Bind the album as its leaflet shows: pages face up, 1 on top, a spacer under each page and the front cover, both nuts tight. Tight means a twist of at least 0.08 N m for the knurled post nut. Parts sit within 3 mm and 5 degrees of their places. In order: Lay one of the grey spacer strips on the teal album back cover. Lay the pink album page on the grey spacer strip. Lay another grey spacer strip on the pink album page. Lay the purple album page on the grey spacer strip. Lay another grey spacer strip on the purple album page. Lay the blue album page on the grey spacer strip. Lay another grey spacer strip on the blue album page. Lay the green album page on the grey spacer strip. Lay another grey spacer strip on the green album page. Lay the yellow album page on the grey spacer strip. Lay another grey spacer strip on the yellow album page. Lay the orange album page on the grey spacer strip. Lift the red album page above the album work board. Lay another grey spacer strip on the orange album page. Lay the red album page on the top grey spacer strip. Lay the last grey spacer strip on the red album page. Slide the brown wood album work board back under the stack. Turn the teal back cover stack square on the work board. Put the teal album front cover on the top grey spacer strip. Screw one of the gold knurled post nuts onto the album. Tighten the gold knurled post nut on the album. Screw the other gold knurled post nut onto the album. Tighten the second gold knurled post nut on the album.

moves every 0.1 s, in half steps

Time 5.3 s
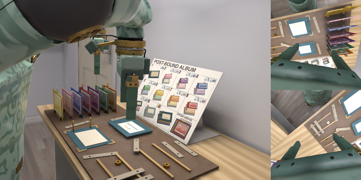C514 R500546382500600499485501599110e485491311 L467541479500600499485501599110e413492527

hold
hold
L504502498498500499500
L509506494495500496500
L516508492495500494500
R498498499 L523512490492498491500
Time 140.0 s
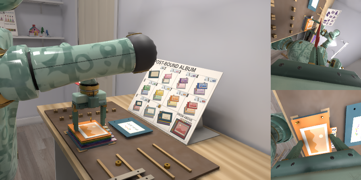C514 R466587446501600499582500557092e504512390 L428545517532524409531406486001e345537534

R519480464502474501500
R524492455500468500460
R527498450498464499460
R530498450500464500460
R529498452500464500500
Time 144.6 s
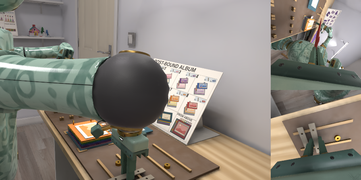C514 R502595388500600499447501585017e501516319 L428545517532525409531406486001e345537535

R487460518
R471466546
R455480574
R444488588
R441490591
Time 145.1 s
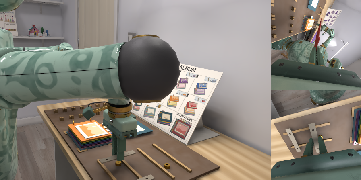C514 R493588402501600499447502585017e507512335 L428545517532525409531406486001e345537535

R443488590
R443488590
R441488591
R441488591
R441490591
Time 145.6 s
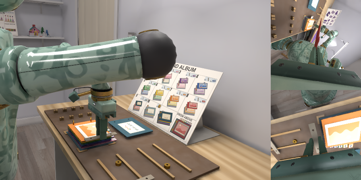C514 R479586424501600499447501585017e510510365 L428545517532525409531406486001e345537535

R441488591
R444488588
R450490580
R459492564
R471494546
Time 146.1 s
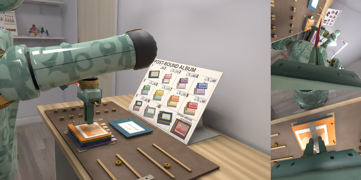C514 R464583448501600499447501585017e504510390 L428545517532525408531406486001e345537535

R485496524
hold
hold
hold
R488502519502500501500
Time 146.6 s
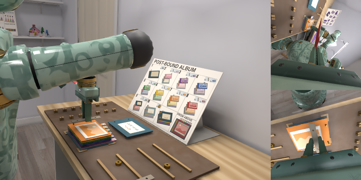C514 R462582451500600500447501585017e502510393 L428545517532524409531406486001e345537535

R478506536
R473508542
R475508536503500500500
R486508522
R495508506
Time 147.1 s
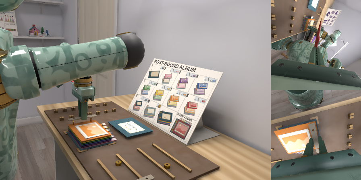C514 R456585460500600501447499585017e498512402 L428545517532525409531406486001e345537535

R500510500
R498510499
R500508500
hold
hold
hold
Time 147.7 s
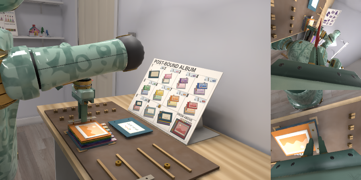C514 R456587460500600501447499585017e498514402 L428545517532524409531406486001e345537535

R501504498
R501510498
R500514500
R500514500
R500516500
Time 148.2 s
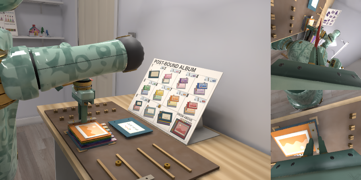C514 R456588460500600501447499585017e498514402 L427544516532525409531406486001e345537535

R500516500498500499510
R500516500498500499504
R500510500
R500482500502502501500
R501460498503506502500
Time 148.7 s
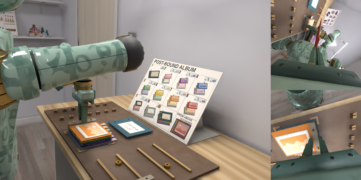C514 R456586460500600500448500585021e497514403 L428545517532524409531406486001e345537535

R509450492502518507500
R514454485501528508540
R516460485500532510540
R516462485499534512540
R516462485500534513540
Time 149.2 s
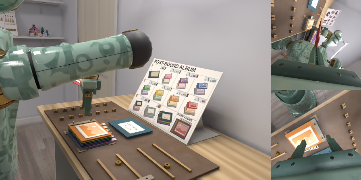C514 R460575457491600502473496596083e502510394 L428545517532524409531406486001e345537535

R516462485502534511500 L501500496
R516464485499534512500 L513502480500502500500
R516464485499534512500 L524506461500504500500
R518464486500534510500 L540512440500506500500
R518464486500534510500 L551514426500508500500
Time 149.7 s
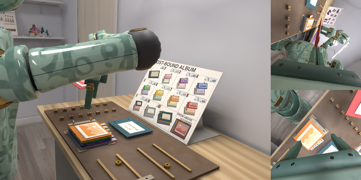C514 R465566453484598506502494600099e506509384 L433546509529525408531406485001e349540535

R516462485500534513500 L557516418498508499500
R516464485500532513500 L558516416498508499500
R516464485500532510500 L558516416500508500500
R517462488500534510500 L558516416500508500500
R517462488500534510500 L558516416498508499500
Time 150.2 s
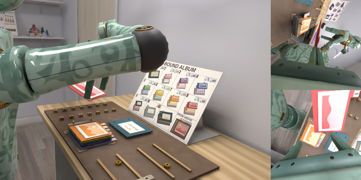C514 R470556450476596513534496594099e508508375 L448551487521524405530406482001e366552535

R518464486500534513500 L557516415498508499500
R515466486502532511500 L554516418500508500500
R514470488500528510500 L552514424500506500500
R508482493499516504500 L542512441500504500500
L528508459500504500500
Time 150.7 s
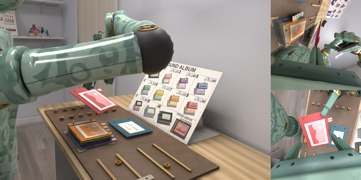C514 R474548447472594520558500582099e510508367 L463556466514524404528406481001e385560530

L514504481
hold
R498498499
hold
R500502500500500500496 L498500499
R495520504
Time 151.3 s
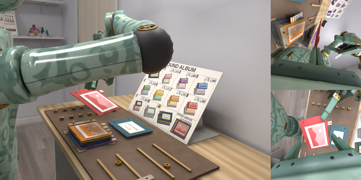C514 R474548447472594520558500582099e510508367 L464556464513524404528406480001e388561529

R490540510499500502500
R488550513
R486550512
R487538508
R492524504
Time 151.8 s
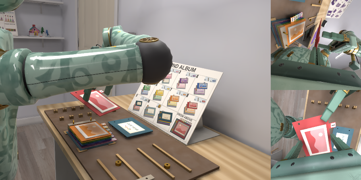C514 R471560450472594519557501582095e510514371 L464556464513524404528406480001e388561529

R496512502
hold
hold
R498498499500498500460
R498498499500498500460
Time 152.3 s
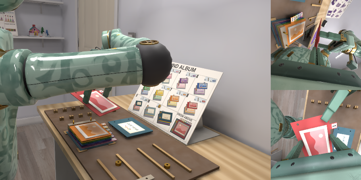C514 R470562450472594519557501582091e510515371 L464556464513524404528406480001e388561529

R500500500500500500460
R500500500500500500490
R500500500500500500490
R498498499500500500490
L498498499500500500521
hold
R500500500
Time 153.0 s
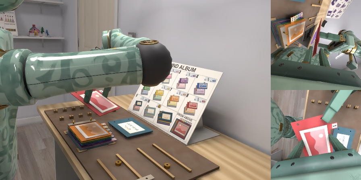C514 R470561450471594519557501582083e510515371 L464556464514524404528406480022e387561529

hold
L499498502
L496492522
R498502499500502497500 L490488547
R496518495493512492500 L474484568500498500500
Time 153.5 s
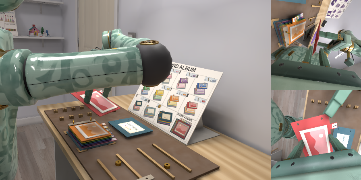C514 R470562450472594519557501582083e510515371 L463555469514524404528406480022e386559530

R493536490487522488500 L459482577500494500500
R490544487484526485500 L444480581500492500500
R491546486483526482500 L437482580500490500500
R492548484482528481500 L433482579500490500500
R491546486482528481500 L432482577500490500500
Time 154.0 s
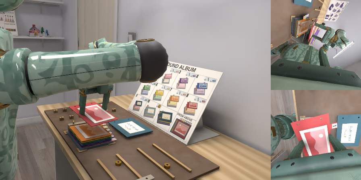C514 R468574447489599509575502566083e509514378 L449550491522524405530406483022e366551535

R491542486482526484500 L434484578500490500500
R492538487485522486500 L433484579500492500500
R496522492492512491500 L435484576500492500500
R498506496498504496500 L440484570500492500500
L452488554500494500500
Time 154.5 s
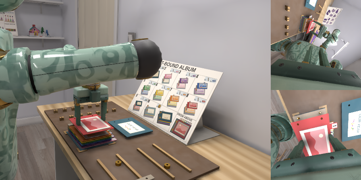C514 R467582444500600500585500553083e507515385 L434546510530524408531406486022e348540535

L466490539502496501500
L483496520
L494498505500500500500
hold
hold
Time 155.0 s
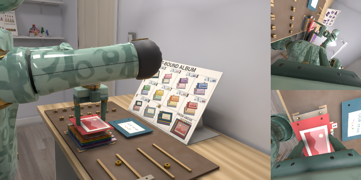C514 R467581444500600500585500553083e507515384 L428544517533524409531406486022e345537534

R492504514
R484510525
R487512518
R495510506
R498510499
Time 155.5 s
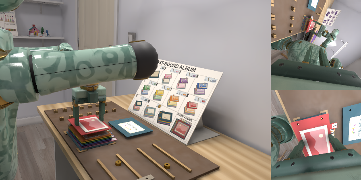C514 R465584448500600499585500553083e505516389 L427545517532524408531406486022e345537534

R500510497
R500506500
hold
hold
hold
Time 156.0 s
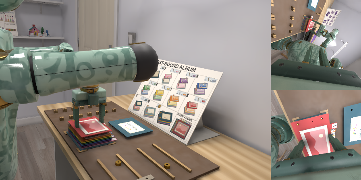C514 R465585448500600500585500553083e506517389 L428544517532524408531406486022e345537535

R498508499
R498516499
hold
R498502499500500500510
R498500499500500500509
